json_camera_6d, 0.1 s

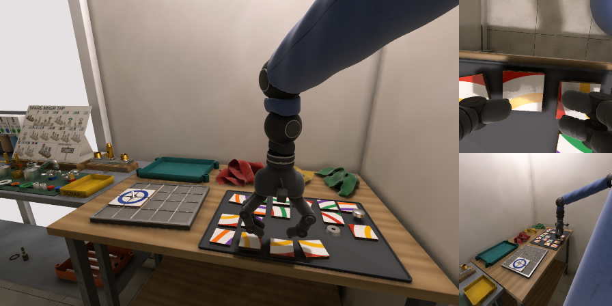R 112 196 525, 0 96 29, -98 -6 20, 51, tips 0 -37 161, 15 36 162, -15 36 163. Base. Camera 390, -1 -96 -29
{"arm": {"position": [0.112, 0.196, 0.525], "rotation": [-0.205, 0.287, -0.936, -0.979, -0.056, 0.198], "gripper": 0.051, "thumb": [0.000, -0.037, 0.161], "index": [0.015, 0.036, 0.162], "middle": [-0.015, 0.036, 0.163]}, "base": [0.000, 0.000, 0.000]}

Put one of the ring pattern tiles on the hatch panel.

{"arm": {"position": [0.127, 0.209, 0.522], "rotation": [-0.206, 0.289, -0.935, -0.978, -0.048, 0.201], "gripper": 0.051, "thumb": [0.000, -0.037, 0.161], "index": [0.015, 0.036, 0.163], "middle": [-0.015, 0.036, 0.163]}, "base": [0.000, 0.000, 0.000]}
